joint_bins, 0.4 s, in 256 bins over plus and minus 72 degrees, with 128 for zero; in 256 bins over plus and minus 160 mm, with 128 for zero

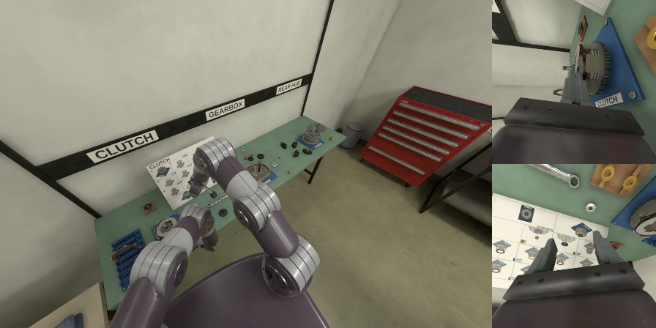R joints -15 53 4 95 -24 1 -1, 583 -48 170, 44 11 -89, -60 78 -20, 69. L joints -40 80 24 77 82 -78 90, 478 124 76, 73 66 -20, -16 -12 -98, 2. Torso joints 825. Base. Camera 15 -38 894, 61 -32 -72, -47 -88 0

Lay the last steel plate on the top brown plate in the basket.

128 128 128 128 128 128 128 187 128 127 128 128 128 128 128 45 128 128 128 128
